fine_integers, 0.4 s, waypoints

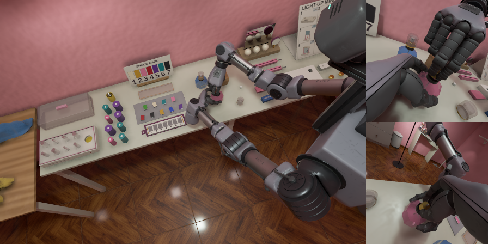R 570 -101 90, -3 10 -99, -32 94 10, 18, tips 15 30 124, 22 64 125, 5 63 125, -11 40 65, -27 38 58. L 571 -100 38, -41 -78 -47, -89 46 0, 61, tips 15 -8 124, 24 -85 125, 5 -84 125, -12 -42 56, -28 -39 51. Base. Camera 164 462 1148, 36 -26 -90, -72 -69 -9
56956,-10064,8953,5139,-30833,-1565,1824,1487,3028,12386,2195,6357,12464,500,6345,12453,-1135,4029,6463,-2713,3788,5809,57119,-9953,3750,11106,-18177,6619,6118,1500,-823,12449,2391,-8451,12527,500,-8431,12524,-1172,-4234,5631,-2757,-3934,5097,0,0,0

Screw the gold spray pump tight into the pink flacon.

56847,-9958,8882,-6235,-30995,-1576,233,1645,4677,11871,2105,5578,12223,500,5527,12152,-1138,4029,6050,-2715,3787,5453,57027,-9954,3723,11104,-18168,6606,4609,1598,-3149,12139,2297,-7425,12467,500,-7211,12320,-1161,-4238,5623,-2724,-3902,5173,9,8,0
